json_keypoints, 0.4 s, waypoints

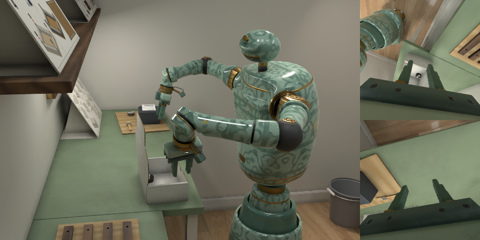R 442 -388 141, 24 -1 -97, 7 100 1, 62. L 518 322 192, -5 -34 -94, 99 10 -9, 36. Base. Camera 819 1412 766, -24 -91 -33, -97 25 2
{"right": {"points": [412.6, -386.5, 257.9, 438.6, -428.6, 141.1, 444.6, -346.8, 141.7]}, "left": {"points": [524.3, 363.8, 304.2, 545.9, 325.3, 189.2, 490.6, 319.6, 194.3]}, "base": [0.0, 0.0, 0.000]}

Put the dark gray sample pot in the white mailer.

{"right": {"points": [378.2, -536.5, 257.4, 402.2, -581.6, 140.8, 410.3, -497.0, 140.7]}, "left": {"points": [524.5, 363.8, 304.1, 546.2, 325.4, 189.0, 490.8, 319.7, 194.1]}}
